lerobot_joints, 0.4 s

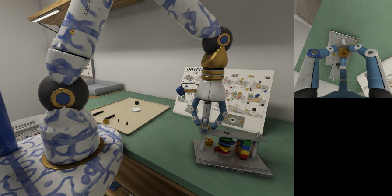R joints 30 18 -20 113 8 50 -61, 333 -299 111, 0 0 -100, 99 12 0, 35, tips 0 -26 147, 22 13 146, -22 13 147. Torso joints 522. Base. Camera -96 -367 320, 79 55 -29, 57 -82 0
{"j1.pos": 30.2, "j2.pos": 17.9, "j3.pos": -20.1, "j4.pos": 113.2, "j5.pos": 7.6, "j6.pos": 50.1, "j7.pos": -61.3, "grip.pos": 25, "thumb_x.pos": 0.0, "thumb_y.pos": -25.5, "thumb_z.pos": 146.5, "index_x.pos": 22.5, "index_y.pos": 12.9, "index_z.pos": 146.4, "middle_x.pos": -22.0, "middle_y.pos": 12.9, "middle_z.pos": 146.5, "t1.pos": 521.8, "forward.pos": 0.0, "left.pos": 0.0, "turn_left.pos": 0.0}

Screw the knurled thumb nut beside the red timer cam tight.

{"j1.pos": 39.3, "j2.pos": 17.4, "j3.pos": -9.7, "j4.pos": 112.9, "j5.pos": 3.8, "j6.pos": 49.8, "j7.pos": -113.0, "grip.pos": 25, "thumb_x.pos": 0.0, "thumb_y.pos": -25.4, "thumb_z.pos": 146.5, "index_x.pos": 22.4, "index_y.pos": 12.7, "index_z.pos": 146.4, "middle_x.pos": -22.1, "middle_y.pos": 12.9, "middle_z.pos": 146.5, "t1.pos": 521.8, "forward.pos": 0.0, "left.pos": 0.0, "turn_left.pos": 0.0}
